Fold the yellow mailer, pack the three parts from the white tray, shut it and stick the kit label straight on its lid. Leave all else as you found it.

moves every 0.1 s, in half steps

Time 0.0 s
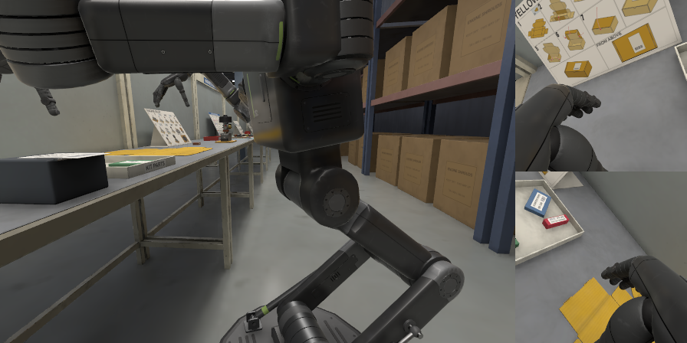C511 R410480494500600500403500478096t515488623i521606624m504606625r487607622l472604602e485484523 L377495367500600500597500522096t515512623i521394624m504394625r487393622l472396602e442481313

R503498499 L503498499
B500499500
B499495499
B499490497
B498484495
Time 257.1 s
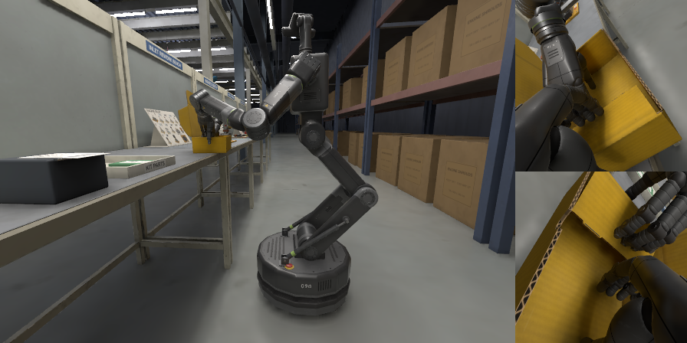C511 R432531574479598502482498402060t514509624i521582625m504586625r487587622l472589609e507502637 L439520541499599511501511401073t515497624i521409625m504408626r487409621l472407608e495503474

hold
hold
L497500501498500499500t500496500i500505500m501500500r500504500l500503501
L497500501494500500500t500494500i500507500r500506500l500505501
L497500501494500500500t500494500m500500499
L497498501494500500500t500495500i500507501m499500500r500506500l500506500
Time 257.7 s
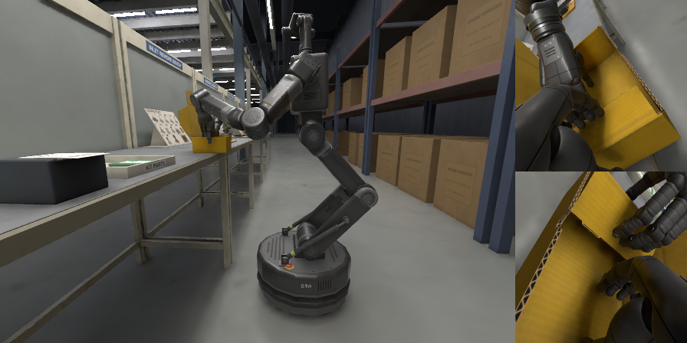C511 R432531574479598502482498402060t514509624i521582625m504586625r487587622l472589609e507502637 L439520541500600507501507400067t515492624i521412625m504408625r487414621l472412609e494502474

L497498501494500500500t500495500r500505500l500506500
L497498501494500500500t500495500r500505500l500506500
L498500499492500499500t500496500i500505500r500505500l500506500
L498500499492500499500t500496500i500504500m501500500r500505500l500506500
L498500499494500500500t500496500r500505500l500506500
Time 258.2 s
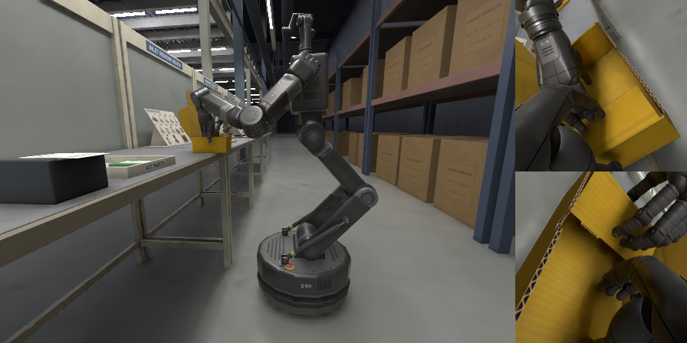C511 R432531574479598502482498402060t514509624i521582625m504586625r487587622l472589609e507502637 L439519542500600502501502400060t515486624i521414626m504408625r487420621l472422609e492501475

L498500499494500500500i500505500r500505500l500506500
L499504497t500497500r500505500l500506500
L497506495496500499500t500497500l500505500
L499506491496500499500t500497500i500505500r500505500l500505500
L499506491494500500500t500497500l500505500
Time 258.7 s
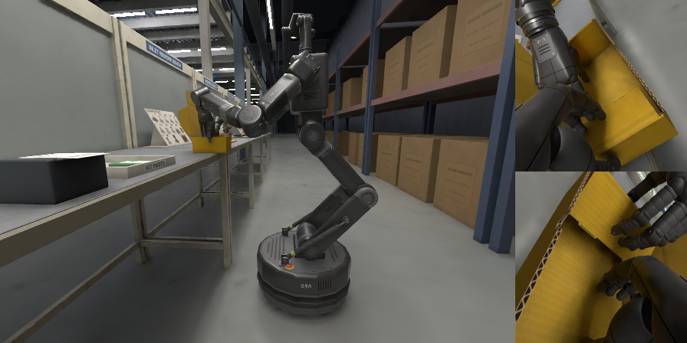C511 R432531574479598502482498402060t514509624i521582625m504586625r487587622l472589609e507502637 L439520541500600498500498400053t515481624i521418626m504408625r487422622l472430609e492500475

L498506493t500497500i500499500r501500500l501505500
L498506493496500501500t500497500i500499500l501505500
L497506491t500497500l500505500
L499506491t500497500l500505500
L499506491501498498500t500497500i500499500r500501500l500505500
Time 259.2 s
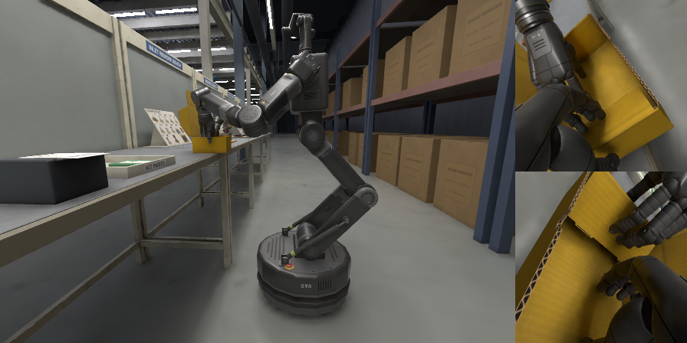C511 R432531574479598502482498402060t514509624i521582625m504586625r487587622l472589609e507502637 L439521539499600495500495400050t516477624i521416626m504408625r488421622l472438609e492500474

L499506491503498499500t499497500r500501500l500501500
L497508489503500499500t499497500l501500500
L497508489503500499500
L497510489503498497500t500497500
L499510491505498497500
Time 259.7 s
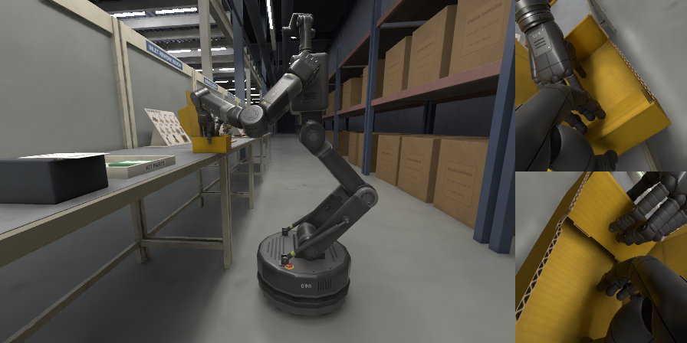C511 R432531574479598502482498402060t514509624i521582625m504586625r487587622l472589609e507502637 L439521538498600498500498400047t515474624i521415626m504408625r488421622l472435610e493501473

L499510491507498498500t500497500l500502499
L498510493507500498500
Lt500498500
Lt500498500l500501500
Lt500498500
Lt500498500
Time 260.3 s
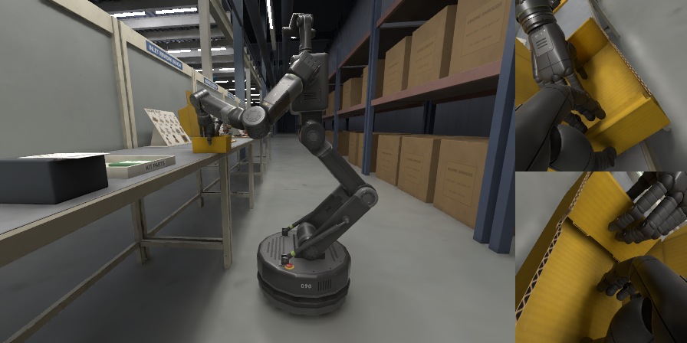C511 R432531574479598502482498402060t514509624i521582625m504586625r487587622l472589609e507502637 L439522537498600503500503400042t515468624i521415626m504408625r488421622l472433609e495502472

hold
Lt500498500
hold
Lt500500499i500501500m500501500r500496500l500482500
Lt500496499i500504500m500503500l500483500
Lt500496499
L498502499501498498500t500497499r500501500
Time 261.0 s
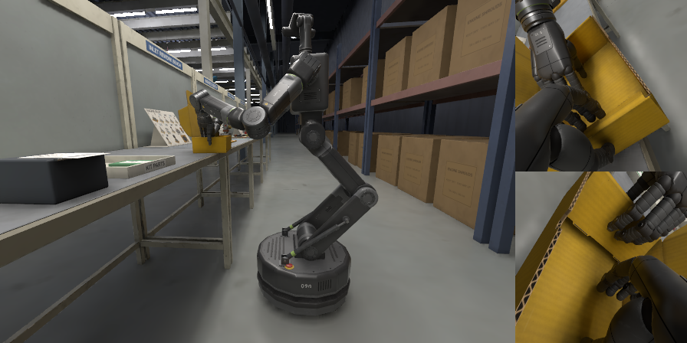C511 R432531574479598502482498402060t514509624i521582625m504586625r487587622l472589609e507502637 L439523537499600503500503400036t515464623i521415626m504410625r488417622l472416610e495502472

L498502499r500501500
Lt501491499i500499500m500509500r500508500l499506500
Lt505471488m499511501r500501500l498515501
Lt507467480i500507500m499512500r500507500l499515501
Lt507468480i501510501m499516497r498510501l500515500
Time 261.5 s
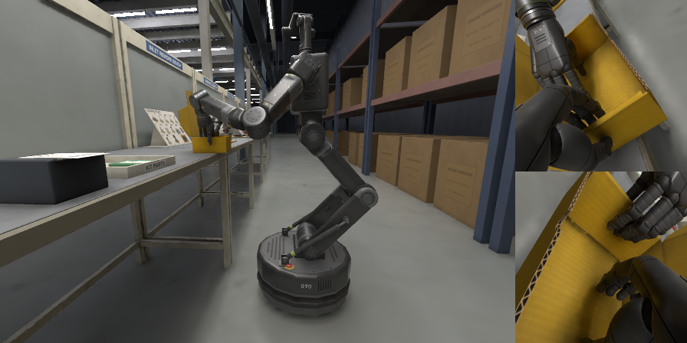C511 R432531574479598502482498402060t514508624i520581625m504586625r487587622l472589609e507502637 L438523535499600503501503400020t517454620i521418626m504419626r488421622l471427611e495502471

Li502516499r498512499l501515499
Lt505476484i502516497r498509499
Li502516497m500508498r500506499l501514498
Li501516497m500504499r500503500l501514498
Lt504473483i500516497m500502500r500501500l501514497
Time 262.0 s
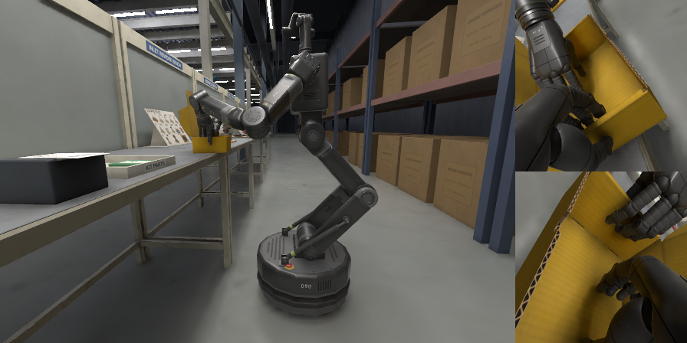C511 R432531574479598502482498402060t514508624i520581625m504586625r487587622l472589609e507502637 L438523536499600503500503400015t518457621i525428625m503427625r485428622l470434611e495502472

Li499515496m500502500
Lt503472483m500504499r500502500
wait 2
L500496500511498499500
L499496497519498500500
L499496496523496499500
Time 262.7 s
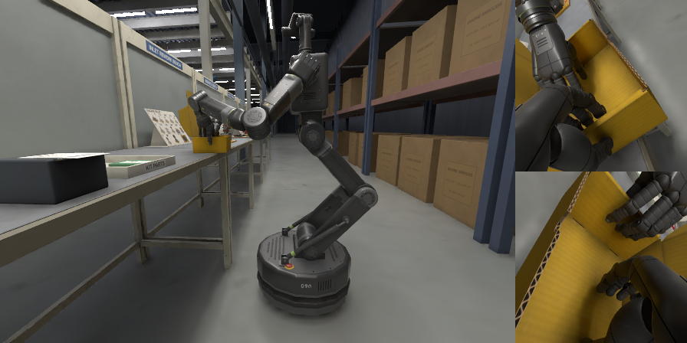C511 R432531574479598502482498402060t514509624i521581625m504586625r487587622l472589609e507502637 L438523536500600507499507400014t517458621i525429625m503428624r485429622l470435611e496503471

L500496494523496499500
L500496494523496501500
L498496493523496501500
L497496495523496501500
L497494495523494501500
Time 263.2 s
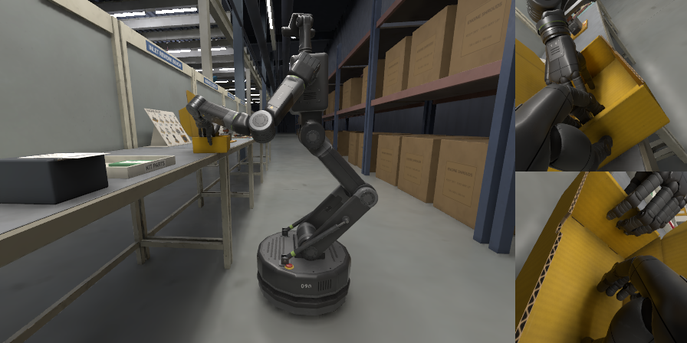C511 R432531574479598502482498402060t513510624i520583625m504586625r487587622l472589609e507502637 L439524536501596527498527404013t517456620i525429625m503428624r485429622l469433611e501506470

L497494495523494501500
L497494495520494503500
hold
Lm500503499
L497494501494496500500
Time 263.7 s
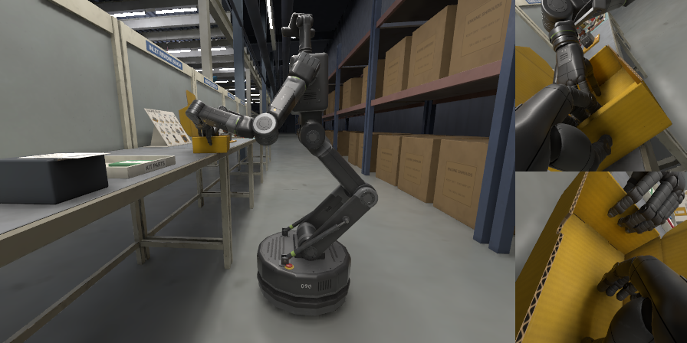C511 R432531574479598502482498402060t513510624i520583625m504586625r487587622l472589609e507502637 L439524535500593537499537407009t518455620i525431625m503430624r485429622l469433611e504508470

L497494503483496501500m500503499
L499496504477494501500m500506498
L499498504477494501500m500508497
L499500504477496501500m500509496
L498502506475496500500
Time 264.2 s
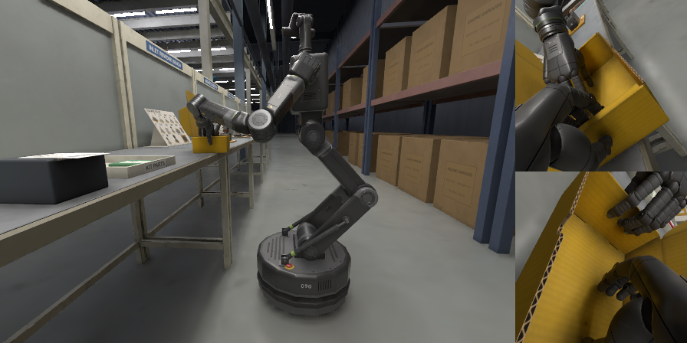C511 R432531574479598502482498402060t513510624i520583625m504586625r487587622l472589609e507502637 L439523535500598521499521402008t518456620i525432624m502432623r485429622l469435611e499504469

L499504504473496499500
L499506504475496500500
L497506501484496499500
Lt503472483l501508498
hold
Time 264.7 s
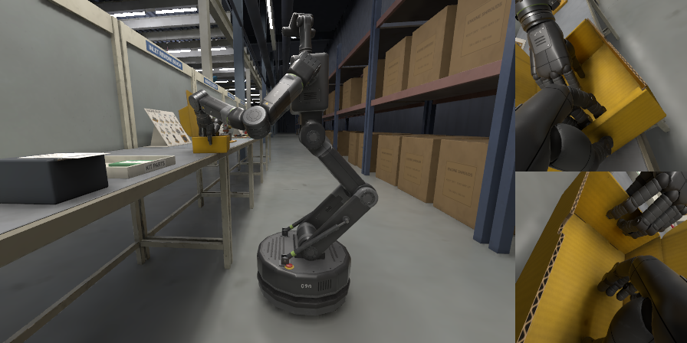C511 R432531574479598502481498402060t513510624i520584625m504586625r487587622l472589609e507502637 L439523536499600504499504400009t518457621i525432624m502434622r485429622l469438610e495501471

Lm501506498
L498508499
L499508497503496499500
L499506496513496500500
L497506495519496500500
L498506493521496501500
L498506493521496501500
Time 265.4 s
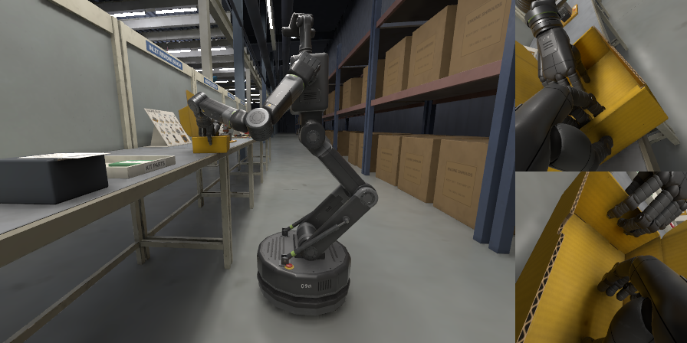C511 R432531574479598502481498402060t513510624i520584625m504586625r487587622l472589609e507502637 L439523536499599514499514401009t518457621i525432624m502433622r485429622l469437610e499504469

L498504493522496499500
L498504493522496499500
L497504495521496501500
L499504496521496501500
L499504496521496501500
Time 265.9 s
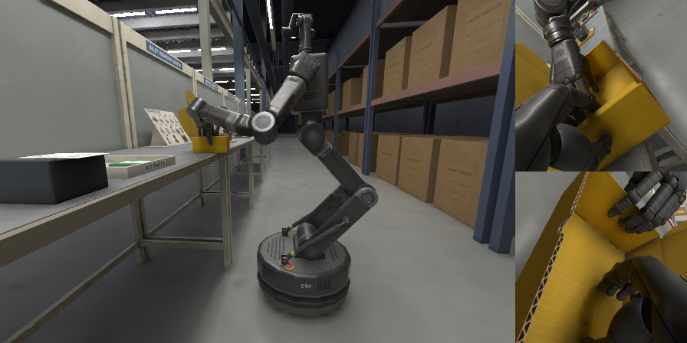C511 R432531574479598502481498402060t513510624i520584625m504586625r487587622l472589609e507502637 L439524535499594533498533406007t518455620i525433624m502433622r485429622l469434611e503507469

L499502496521496501500
L497502495521494501500t503475485
L497502495519494500500
Ll502513497
L498500499500494500500
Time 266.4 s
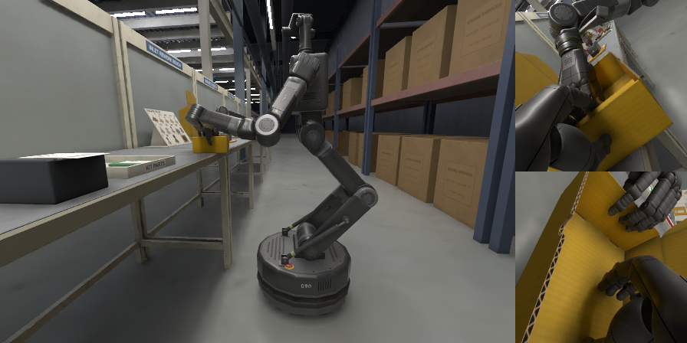C511 R432531574479598502481498402060t513510624i519585625m504586625r487587622l472589609e507502637 L439524535499589545497545411006t518454619i525432624m502433622r485429622l468433611e506509470

L497500501488492498500
L499500502482492498500
L499502502479492499500
L499504504477494499500
L499506504475494498500
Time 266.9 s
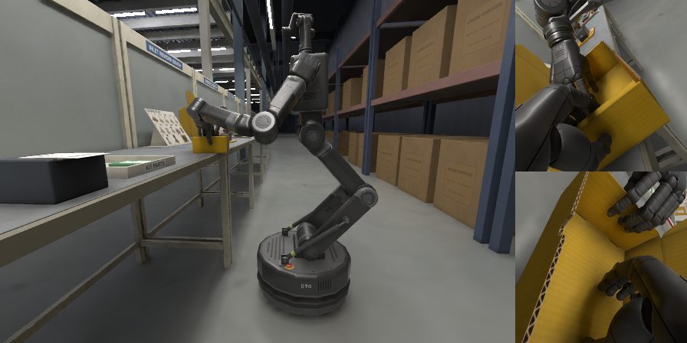C511 R432531574479598502481498402060t513510624i519585625m504586625r487587622l472589609e507502637 L439524535498596530498530404006t518454619i525433624m502434622r485429622l469435610e502506469

L499506504475496498500
L499508504475496498500
L499510504473496497500
L499512504473494497500l501508498
L497514501478496497500
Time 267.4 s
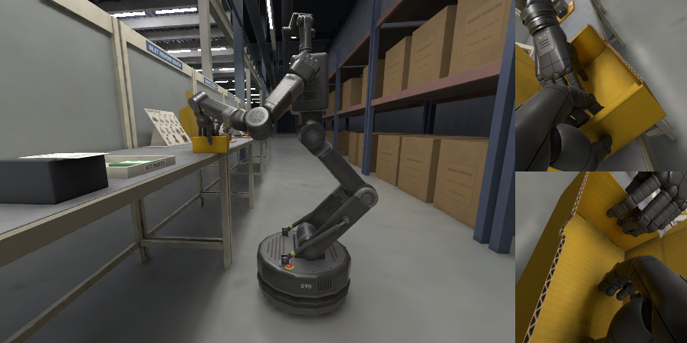C511 R432531574478598502481498402060t513510624i519585625m504586625r487587622l472589609e507502637 L439523535498600509499509400006t518455620i525433624m502434621r485429622l469438610e497502469

L498514499
hold
L499514497497496497500
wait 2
L499508496507496498500
L500502494515496499500
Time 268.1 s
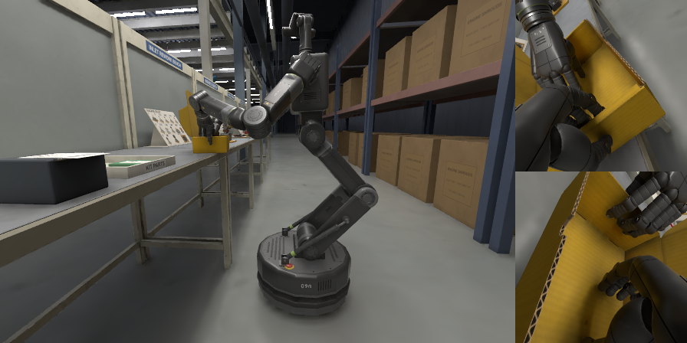C511 R432531574478598502481498402060t513510624i519585625m504586625r487587622l472589609e507502637 L439523535498600506499506400006t518455620i525433624m503434621r485429622l469438610e496502470

L498500493520498498500
L499498491522498499500
L499496491523496499500
L499494491521496501500
L500492494513496500500
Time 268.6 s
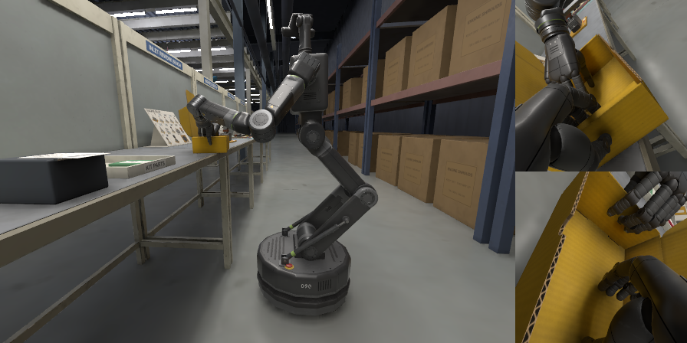C511 R432531574479598502481498402060t513510624i519585625m504586625r487587622l472589609e507502637 L439524535499597525499525403004t518453619i525435624m503435621r485429622l468436610e501505468

hold
L500494500494496500500
L499494502484496499500
L499496504479496499500
L499498504479496499500
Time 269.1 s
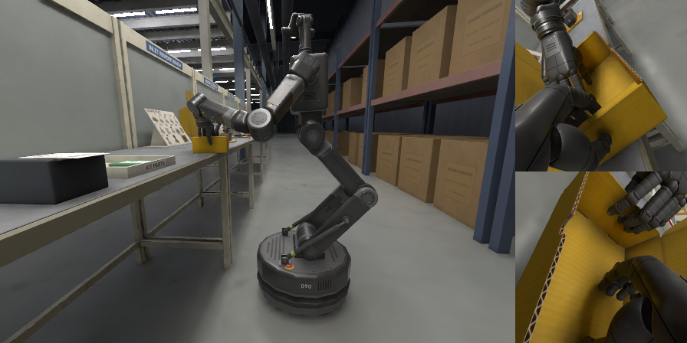C511 R432531574479598502481498402060t513511624i519586625m504586625r487587622l472589609e507502637 L439523534499599517499517401004t518454619i525434624m503435621r485429622l469437610e499503468

L499498504477496499500
L499500504477498499500
L499502504485498499500
L499502502
hold
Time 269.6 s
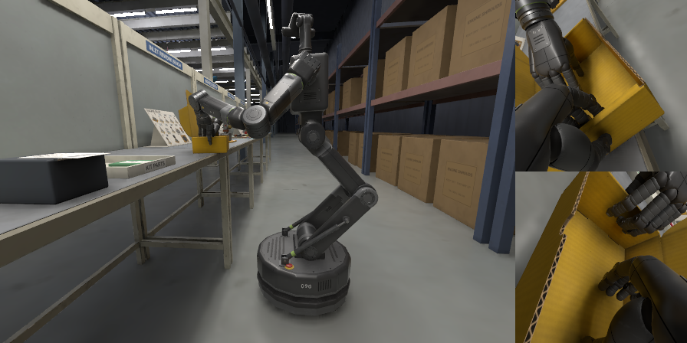C511 R432531574479598502481498402060t513511624i519586625m504586625r487587622l472589609e507502637 L438523534499600503499503400004t518454620i525434624m503435621r485429622l469439610e495501469

hold
L499502504498496499500t498500501i496501501m502496504r502505499l503494500
L498502506t500487494i496509498m502500502l504493500
L499502508498494499500t502476487i496515496m501504501
L499502508t502474485i498515495m500506498
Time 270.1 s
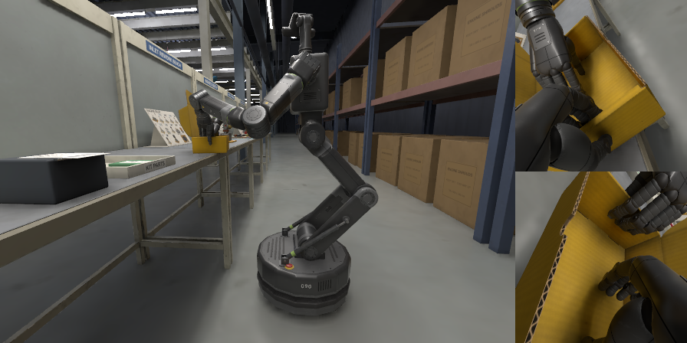C511 R432531574479598502481498402060t513510624i519585625m504586625r487587622l472589609e507502637 L438523535499600502502502400004t518454620i522435624m504435624r487434621l473432610e495501470

R504520506 L499502510496496499500i499515495m500505498r500501500l500503499
L500502513t502474485i499515495m500505498r500502500l500503499
L499500515496498499500e498506512
L499504515498498499500r500501500l500501500
L500514513498498499500r501505498
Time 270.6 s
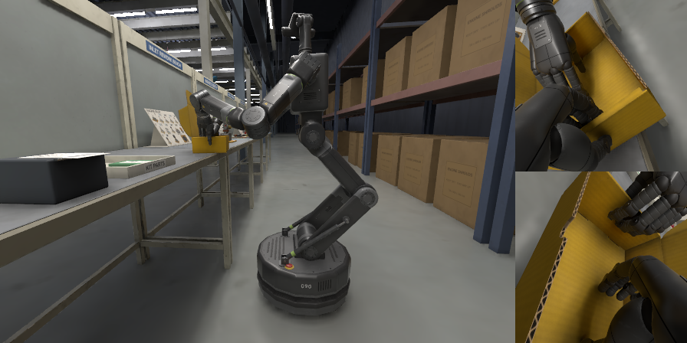C511 R432531574478598502481498402061t513508624i518583625m504586625r487587622l472589609e507502637 L438523536499600500504500400004t517454621i522436624m504435623r487435622l473435609e495501471

L501526509
L502536507m501504499r500504499
R506516502 L502546507i499515495m501505499
R503504503 L502548507t503474485
R499492504503496497500 L502550507m500505499r501504499
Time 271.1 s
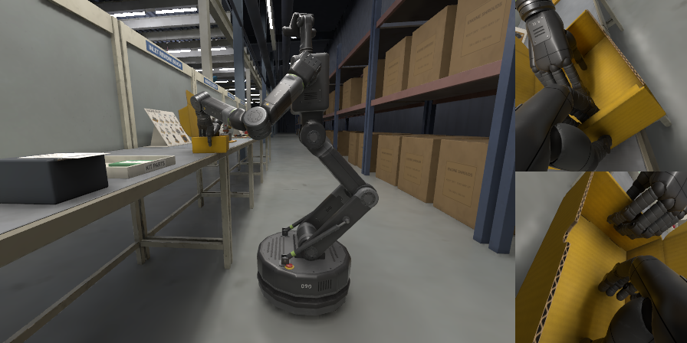C511 R433531574479598503481499402062t515508624i519585625m504586625r487587622l472589609e507502637 L438525536498600501505501400003t517455621i521437624m505436623r487436621l473435609e496502471

R488488504503486505500 L502540507
R479490506502476513500t500499500i501501500m500501500
R475496506502468518500 L504532506
R474498508502468518500 L503532505
R472500508 L491532508497504497500
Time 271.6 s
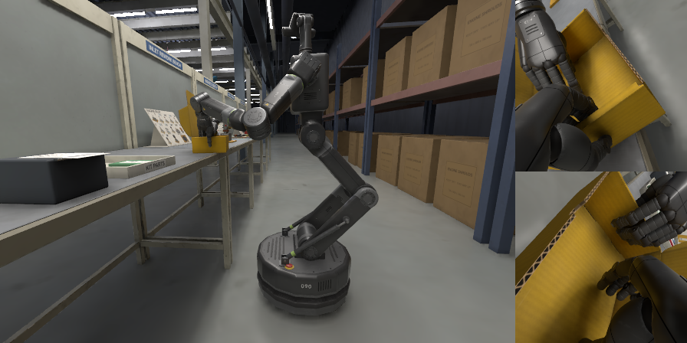C511 R427529575467594499503500400064t515508624i521586625m504587625r487587622l472589609e504499638 L437526536498600501504502400003t517454620i521436624m504436623r488436621l473435609e496502471

R472500508501496504500 L476532509497508497500
R468500508499508502500 L458532505495512496500
R463502509499514502500 L446532503494514498500
R459500509500516500500 L438532502494514498500
R458500511500516500500 L442528504494514498500
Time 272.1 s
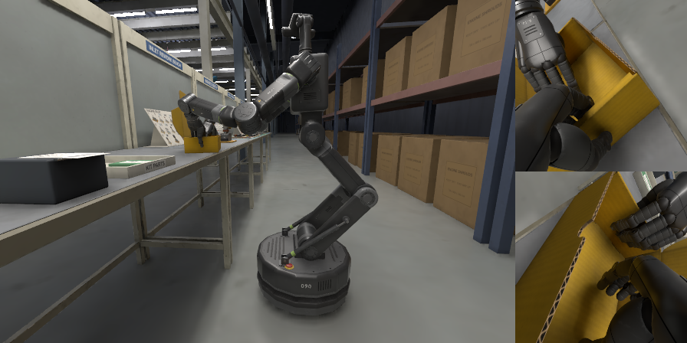C511 R419529578466594502494500400064t515508624i521586625m504587625r487587622l472589609e501497635 L425526539499600502493502400002t520451619i521433625m504435624r488437621l473435609e487497479

R465500509500514500500 L453526501494514498500
R475500506500512500500 L462526500494512498500
R484498503 L477526499
hold
hold
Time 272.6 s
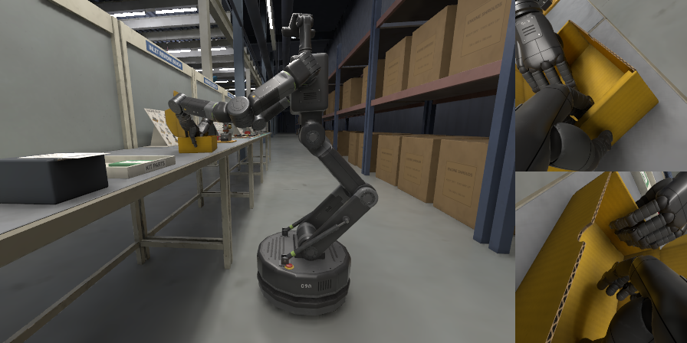C511 R414529579466594504488500401064t515508624i521586625m504587625r487587622l472589609e498495633 L418526539499600502486502401002t520451619i521433625m504435624r488437621l473435609e480491485

L501526496496500501500
hold
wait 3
R496502501
R496504501
R496502501
